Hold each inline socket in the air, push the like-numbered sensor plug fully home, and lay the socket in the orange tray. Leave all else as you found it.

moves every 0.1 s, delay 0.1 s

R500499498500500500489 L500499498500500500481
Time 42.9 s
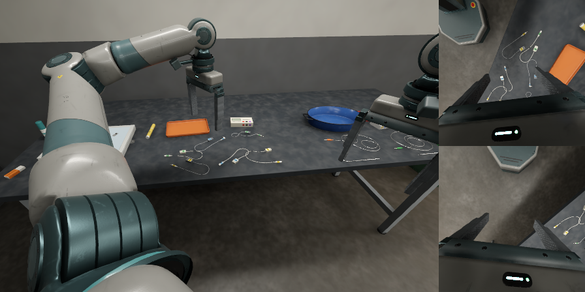C539 R593585329500600500435500576128e623529249 L488587394500600500435500576128e411539365

R494501504 L503505499
R485506514500500500479 L508515499500500500461
R470512529505503501500 L515531499500499500500e510507507
R457518545513507503478 L522547500500498500460e514510510
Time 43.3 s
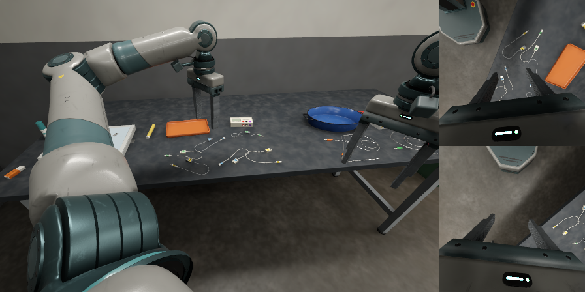C539 R589586332500600500435500576096e620529253 L490590394500600500434500576070e412540366

R448520555521511505500 L528559500500497500462e520512513
R445521560528514507479 L531565500501496499483e523513514
R445520560532516510500 L531567499501496499500e525511514
R447517559534517512479 L529569499501496499500
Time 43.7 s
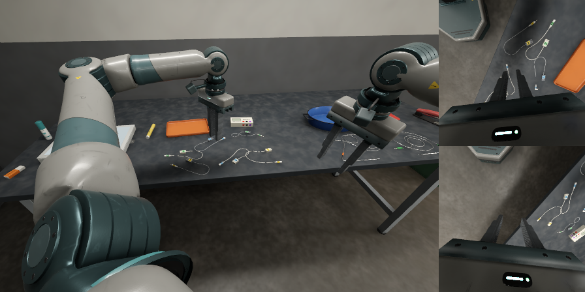C539 R574593350496597524446478581052e617535258 L499610395499600500432500573024e418543370

R447516558535517515500 L523561499
R447514557535516517494 L514550499
R446514557535514518500 L507532499
R444513557534513519500
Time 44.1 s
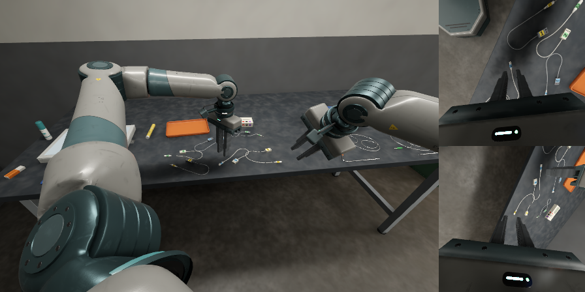C539 R558599368490581558466443575025e617546261 L504627395499600500430500572024e423546373

R442514557531511518500 L501506498
R439515558528509517500
R445515552521506513500
R456513541514504509500
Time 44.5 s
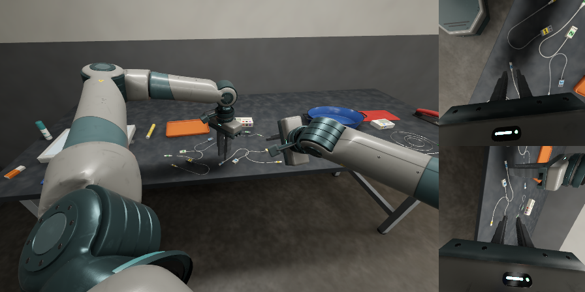C539 R541604386485559579486419557025e608566269 L505629395500600500430500572024e423546373

R471508527
hold
hold
hold
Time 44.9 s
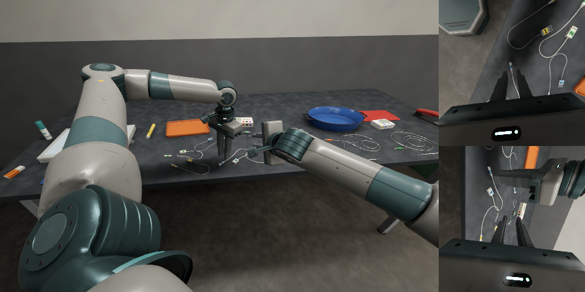C539 R534606393484553583490415552025e601572273 L505629395500600500430500571024e424546373

hold
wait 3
R499498497 L499498498
hold
hold
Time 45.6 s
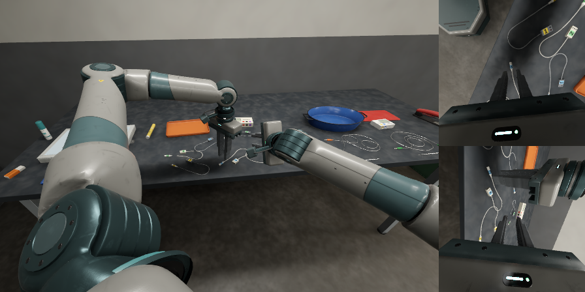C539 R533606393484553583490415552025e601573273 L505629395500600500430500571024e423546373

L500498498
L500498498
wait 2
L495501494
L490505490
L486509485
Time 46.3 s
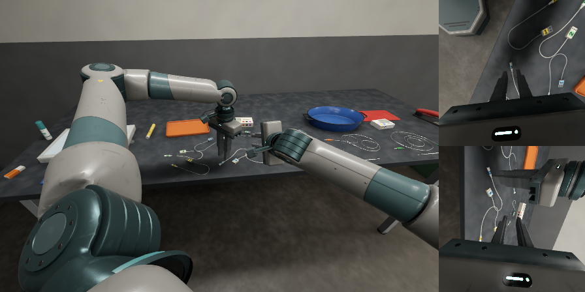C539 R533606393484553583490415552025e601573273 L504629394500600500430500571024e422547372

L484513483
L487514486
L491515490
L495512494e496508499
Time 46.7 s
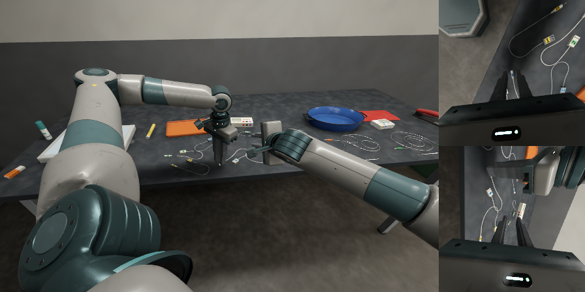C539 R533606393484553583490415552025e601573273 L500633390500600500430500571024e418550371

L498510496e498508500
L499507498
L500505499
L500503499
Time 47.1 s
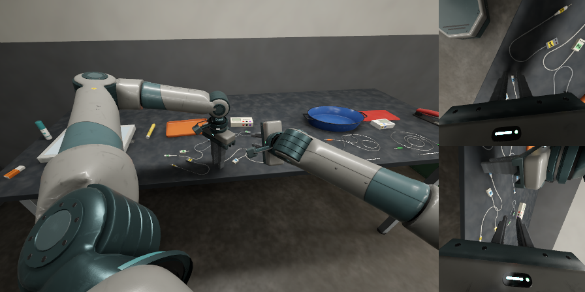C539 R533606393484553583490415552025e601572273 L499636389500600500430500571024e418552370

L500502499
hold
L500500499500500500476
hold
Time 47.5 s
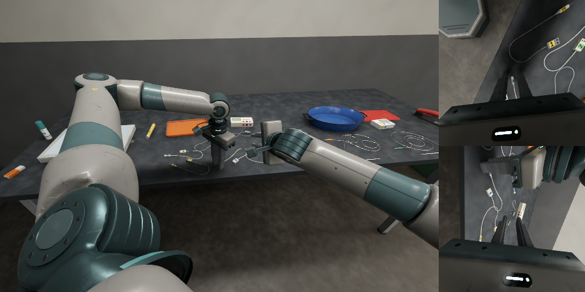C539 R533606393484553583490415552025e601572273 L499637389500600500430500571024e418552371

hold
hold
L500497498
L500487499499501500500
L502473500498503499500
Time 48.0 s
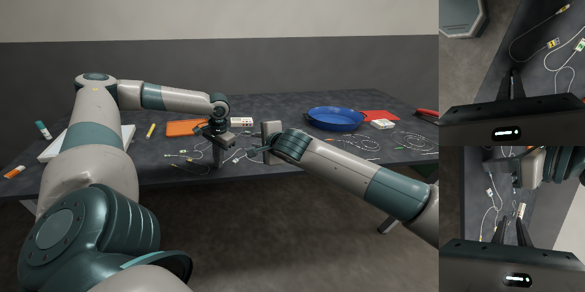C539 R533606393484553583490415552025e601572273 L499636389500600500430500572007e418552370

L511458505492511497500
L522450510486519496500
L535451517480526493500
L544457522478530491500
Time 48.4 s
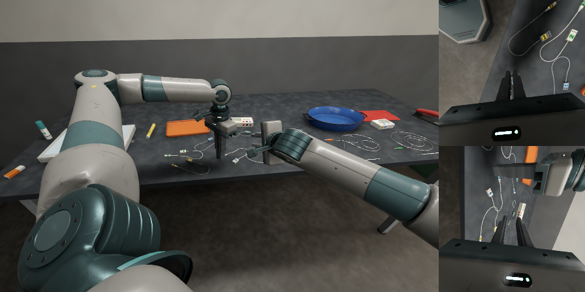C539 R534606393484553583490415552025e602572273 L504623392503599488442511581007e422548372

L551463525477532488500
L554467523478531486500e576489520
L549473510483525487500e565493515
L540481497488517489500e546496509
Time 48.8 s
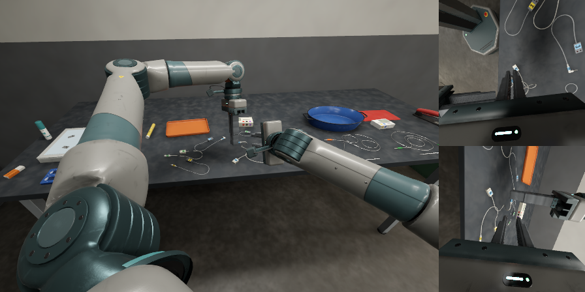C539 R533606393484553583490415552025e601572273 L519613399506592462473538588007e443544378

L526488490
L513493491
hold
hold
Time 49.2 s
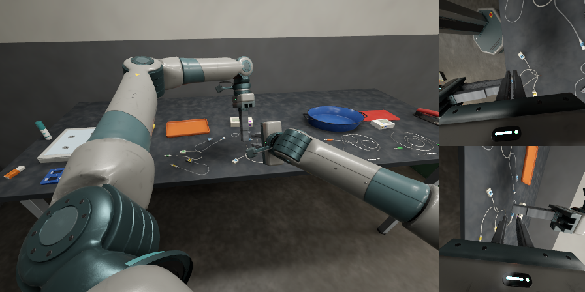C539 R533606393484553583490415552025e601573273 L526611397509590457482544588007e448544379

hold
hold
hold
R499501503500499499500
R498504508500499498500
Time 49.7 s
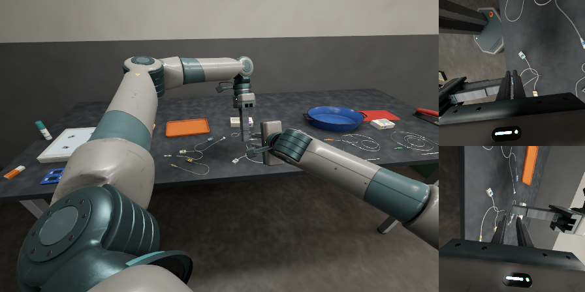C539 R533606393484553583490415552025e601573273 L526611397509590457482544588007e448544379

R496508514501498497500
R495510516
R496509515
R497506511
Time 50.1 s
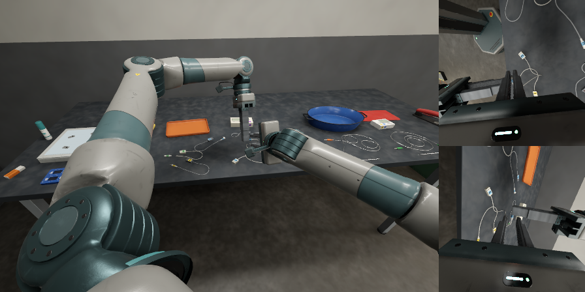C539 R532609397484553583487415551025e597573275 L526611397509590457482544588007e448544379

R499503506500500499500
hold
hold
R500499499500500500476
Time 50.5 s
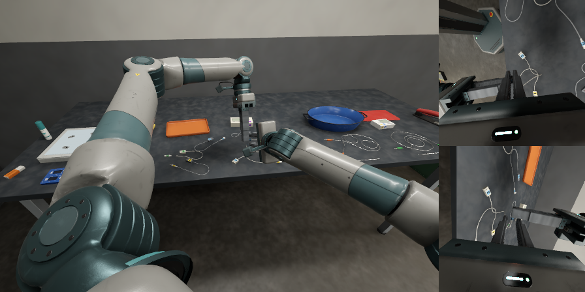C539 R532610400484553583486415551025e595573276 L526611397509590457482544588007e448544379

hold
hold
hold
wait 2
L500499498500501500517
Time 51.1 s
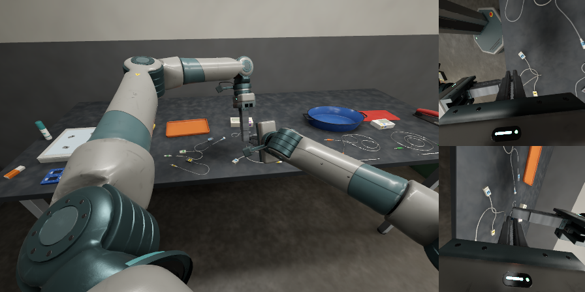C539 R532610400484553583487415552007e595573276 L526611397509590457482544588007e448544379

hold
hold
hold
L498495500
L496489502
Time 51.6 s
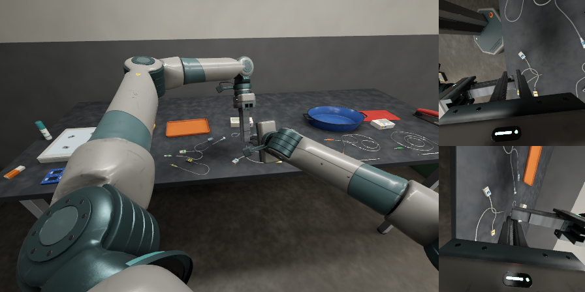C539 R532610400484553583487415551007e595573276 L526611397508590457483544588024e448544379

L492484509500499500500
L489482518500498501500
L485486526501489506500
L484493530501473514500e508493499
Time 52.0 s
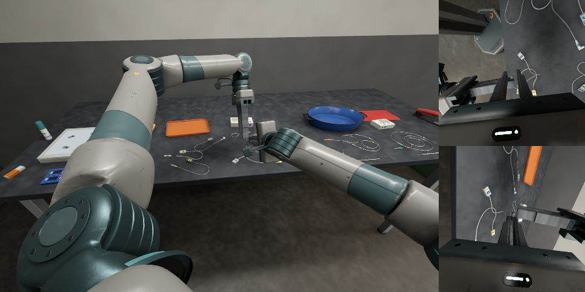C539 R532610400484553583487415551007e595573276 L523607401509590457482544588024e449543379

L483500530502458521500e509491500
L484504528502448525500
L485506525503443526500
L486508522503441525500
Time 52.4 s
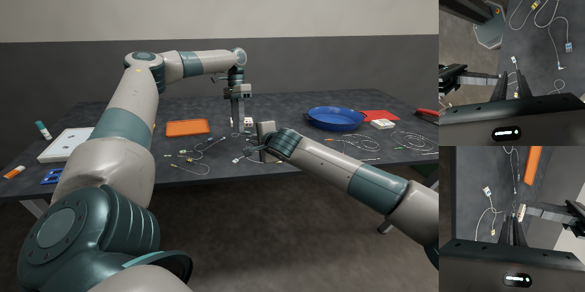C539 R532610400484553583487415551007e595573276 L519607410507592461439535571024e450540379

L487508520504440525500e503494499
L488509518504440524500e504494499
L489508517505439523500
L490509516505439521500e502502501
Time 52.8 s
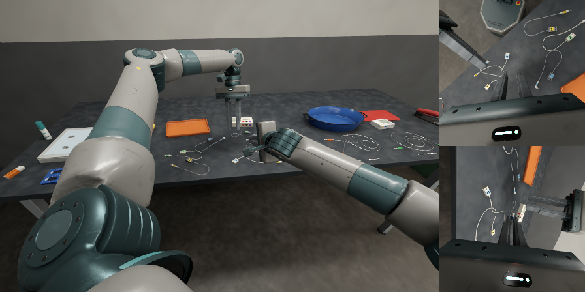C539 R532610400484553583487415551007e595573276 L515610416505595468403511520024e450538379

L490508516505439520500
L489509516505438519500
L489510516506438518500
L489510517507437516500e499505501
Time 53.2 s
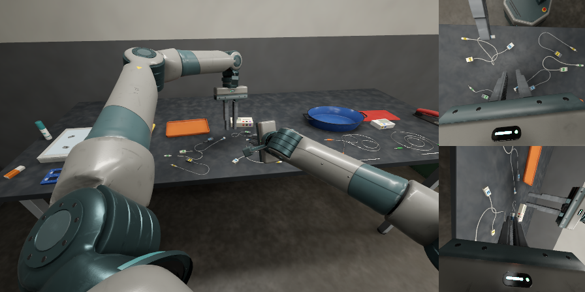C539 R532610400484553583487415551007e595573276 L512613422502597475410491457024e449539379

L489510516507437515500
L489510517507437514500e499510501
L489512517508437513500
L489513517508437512500
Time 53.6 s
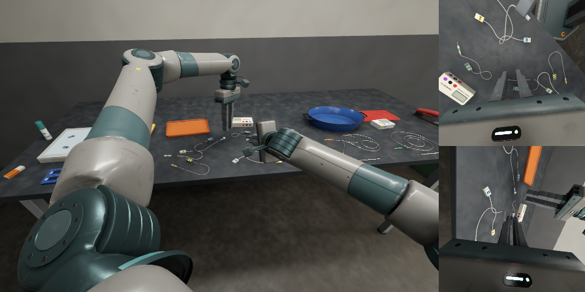C539 R532610400484553583487415551007e595573276 L508616427500598483458484410024e448541379

L489516517508436511500
L489519518509436509500
L490522515508445507500
L492523510506460505500
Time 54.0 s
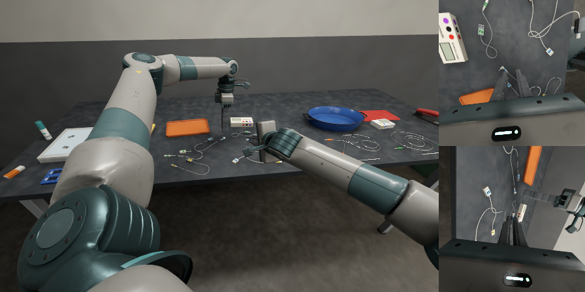C539 R532610400484553583487415551007e595573276 L505622433497599490525491404024e448543379

L495519505504476503500e505504501
L498512502e506502501
hold
hold
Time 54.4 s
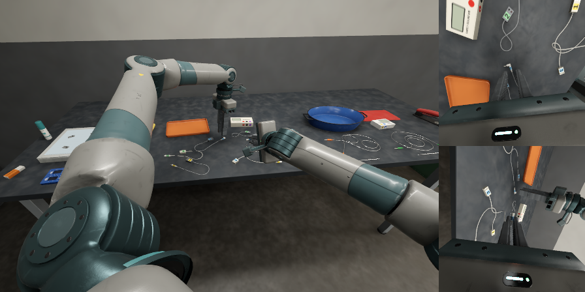C539 R532610400484553583487415551007e595573276 L503628436496600493551496414024e448544379

hold
hold
L499503498
L498509498
L498515498
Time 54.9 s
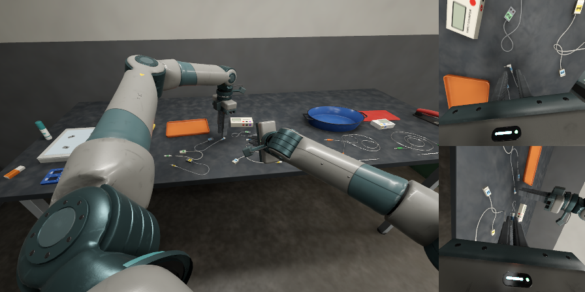C539 R532610400484553583487415551007e595573276 L503629436496600493551496414024e448544379

L498518498
L499516499
L499512499
L500508499
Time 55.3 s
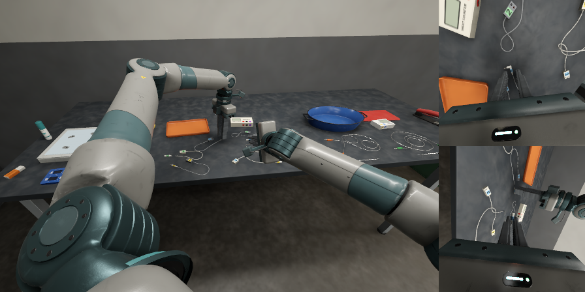C539 R532610400484553583487415552007e595573276 L503634436496600493551496414024e448546379

L500505498
L500503498
L500502498
hold
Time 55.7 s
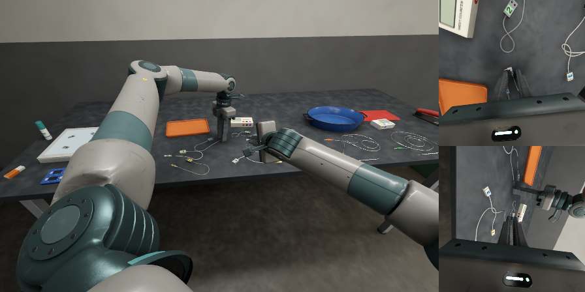C539 R532610400484553583487415551007e595573276 L503637436496600493551496414024e449547380

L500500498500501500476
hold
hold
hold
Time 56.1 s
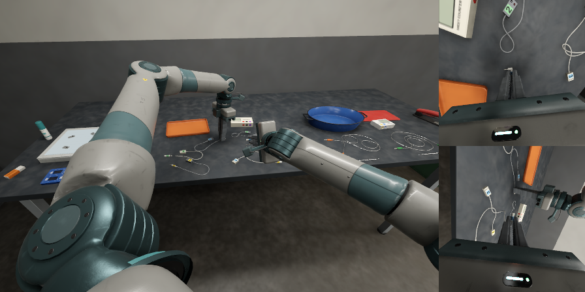C539 R532610400484553583487415551007e595573276 L503637436496600493551496414005e449547380

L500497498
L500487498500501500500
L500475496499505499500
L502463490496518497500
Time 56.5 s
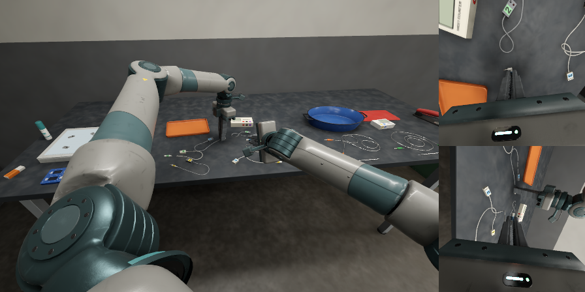C539 R532611400484553583487415552007e595573276 L503635435496600493550496413005e448547379

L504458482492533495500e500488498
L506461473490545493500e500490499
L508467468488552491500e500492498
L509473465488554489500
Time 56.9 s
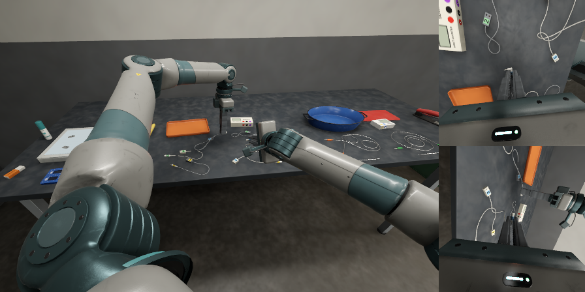C539 R532610400484553583487415551007e595573276 L505623429498599486512486402005e446543379

L508478464488555487500
L508481464488555485500
L509483463488555483500
L510484463489555482500
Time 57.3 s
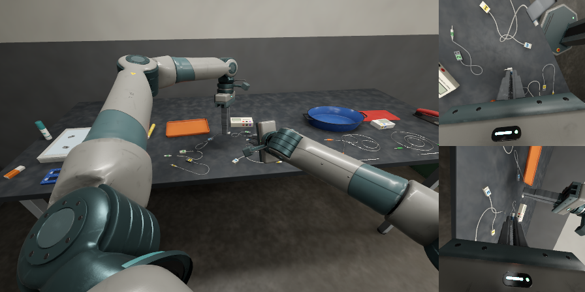C539 R532610400484553583487415551007e595573276 L507617419501597474453477414005e444543378

L512484462490554480500e501504501
L513485459490553478500e499503500
L515486457491550478500
L519492461492541481500
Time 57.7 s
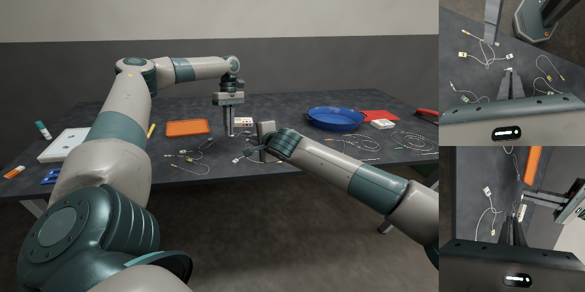C539 R532610400484553583487415551007e595573276 L511613407504593463411486456005e443544378

L521498469494530485500
L518501480496518491500
L512501488
hold
